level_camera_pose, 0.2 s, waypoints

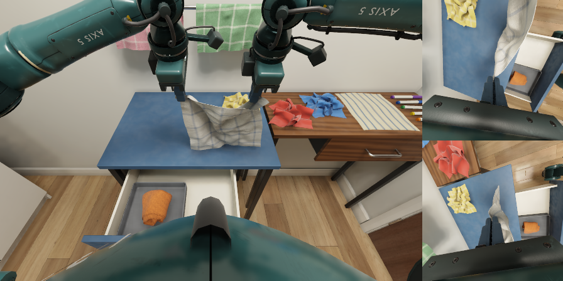R 108 252 376, -1 96 27, -2 27 -96, 2. L -75 248 377, 0 96 26, -1 26 -96, 2. Base. Head 0 48. Camera 667, 0 74 67, 100 0 0
R527563344499596527498527404002 L481562344500596526499526404002 B500500500 E500500

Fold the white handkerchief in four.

R523558343499596527498527404004 L477558343500596529500529404005 E500496
